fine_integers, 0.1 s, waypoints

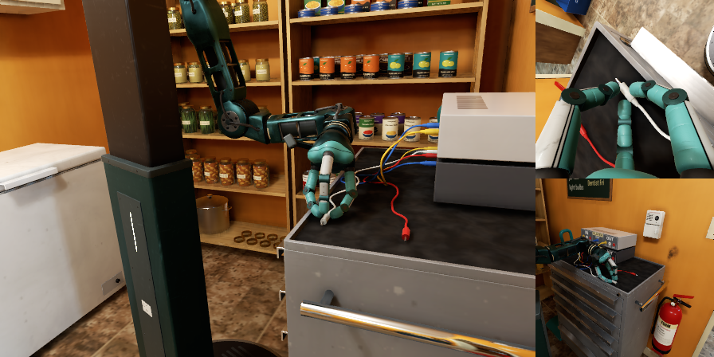R 22 -416 982, -59 -29 -75, 67 35 -66, 17, tips 0 -16 153, 14 8 152, -15 9 153. Base. Camera -536 -844 1272, 66 69 -30, 71 -70 -5
2225,-41600,98239,-13728,-22524,8382,1667,0,-1621,15278,1380,797,15197,-1538,888,15258,0,0,0

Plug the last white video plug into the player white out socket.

2117,-41884,97326,-13997,-22409,8365,1728,0,-1551,15121,1269,785,15097,-1306,764,15042,5,-1,-6
